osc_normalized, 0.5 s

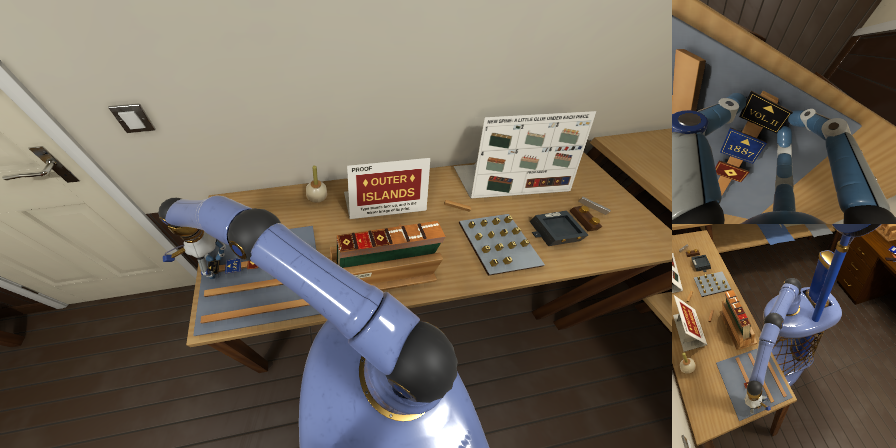R 491 463 824, -1 0 -100, 100 -1 -1, 40, tips 0 -55 147, 12 8 147, -12 8 147. Base. Head -10 54. Camera 12 138 1596, 58 -10 -81, -18 -98 0

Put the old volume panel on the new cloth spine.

[-0.001, -0.011, 0.090, 0.000, 0.000, 0.000, 0.66, 0.000, 0.000, 0.000, -0.001, -0.010, 0.000, 0.008, -0.009, -0.005, 0.000, 0.000, 0.000, 0.000, 0.000]
